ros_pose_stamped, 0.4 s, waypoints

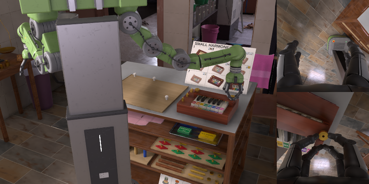R 32 -753 895, -7 2 -100, -33 -95 0, 20, tips 18 -16 146, 18 20 146, -18 5 146, -18 -6 146. L 398 348 1012, 0 0 -100, 0 -100 0, 126, tips 18 74 147, 18 -74 147, -18 -74 147, -18 74 147. Base. Camera -1388 -15 1715, 88 -13 -45, -16 -99 -4
right_pose: {position: {x: 0.0323, y: -0.7534, z: 0.8954}, orientation: {x: -0.986, y: 0.165, z: 0.036, w: 0.005}}
right_gripper: {position: 0.0204}
right_thumb: {thumb_x: 0.0184, thumb_y: -0.0163, thumb_z: 0.1458}
right_index: {index_x: 0.0184, index_y: 0.0201, index_z: 0.1461}
right_middle: {middle_x: -0.0184, middle_y: 0.0053, middle_z: 0.1459}
right_ring: {ring_x: -0.0184, ring_y: -0.0058, ring_z: 0.1458}
left_pose: {position: {x: 0.3978, y: 0.3479, z: 1.0116}, orientation: {x: -1.000, y: 0.000, z: 0.000, w: 0.001}}
left_gripper: {position: 0.1261}
left_thumb: {thumb_x: 0.0184, thumb_y: 0.0740, thumb_z: 0.1466}
left_index: {index_x: 0.0184, index_y: -0.0741, index_z: 0.1465}
left_middle: {middle_x: -0.0184, middle_y: -0.0741, middle_z: 0.1465}
left_ring: {ring_x: -0.0184, ring_y: 0.0741, ring_z: 0.1465}
base: {forward: 0.0000, left: 0.0000, turn_left: 0.000}

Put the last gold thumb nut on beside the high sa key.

right_pose: {position: {x: 0.0344, y: -0.7505, z: 0.8964}, orientation: {x: -0.969, y: 0.246, z: 0.035, w: 0.009}}
right_gripper: {position: 0.0065}
right_thumb: {thumb_x: 0.0186, thumb_y: -0.0095, thumb_z: 0.1434}
right_index: {index_x: 0.0184, index_y: 0.0084, index_z: 0.1422}
right_middle: {middle_x: -0.0184, middle_y: -0.0066, middle_z: 0.1398}
right_ring: {ring_x: -0.0184, ring_y: 0.0064, ring_z: 0.1397}
left_pose: {position: {x: 0.3980, y: 0.3478, z: 1.0115}, orientation: {x: -1.000, y: 0.000, z: 0.000, w: 0.001}}
base: {forward: 0.0000, left: 0.0006, turn_left: 0.001}
